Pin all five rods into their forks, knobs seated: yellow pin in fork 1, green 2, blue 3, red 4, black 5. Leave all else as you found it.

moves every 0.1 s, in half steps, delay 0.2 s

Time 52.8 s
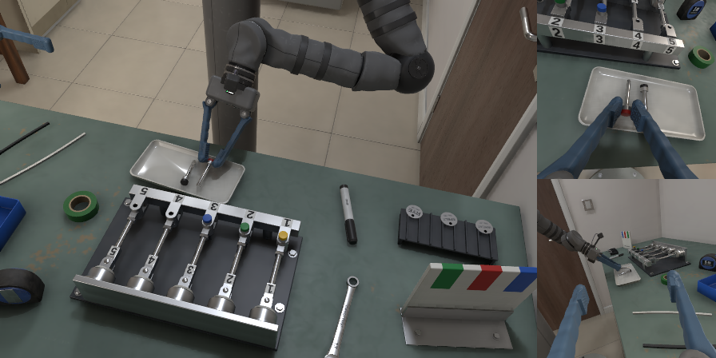C549 R384642446587508451451502413124e343618558 L477671408467571438407487534014e579639445

L468408408534484525500
L465420397533484527500
L463434389533484527500
L461446388532484529500
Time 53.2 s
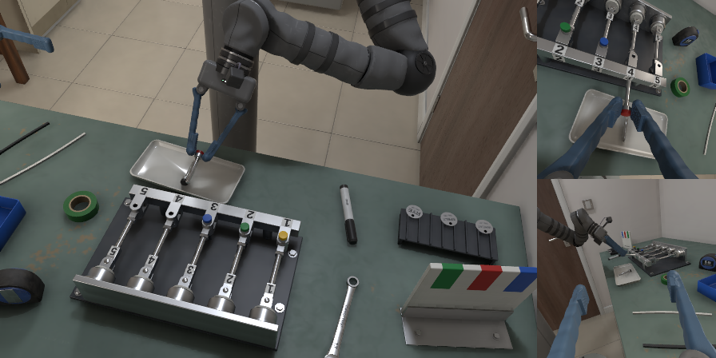C549 R384642446587508451451502413124e343618558 L472654395462577449407468520014e574631434

L465464397532482529500
L470482413532478529500
L482496445542452536500e472508494
L490502472552422542500e479518505
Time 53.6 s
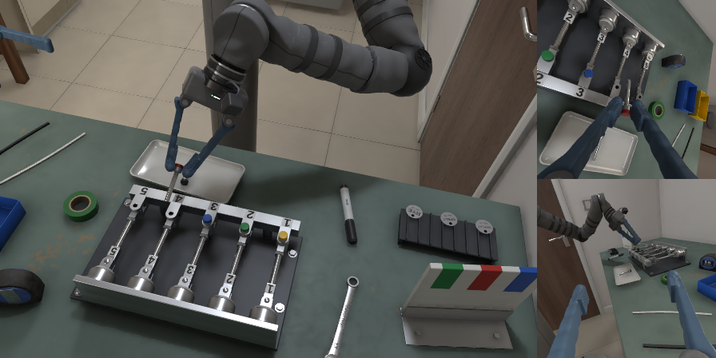C549 R384642446587508451451502413124e343618558 L466646377454580461413451503014e568626427

L498506492563400548500e485524510
L499504497566392550500e485522510
L500504500567390548500e487522511
L500504500569390549500e485520510
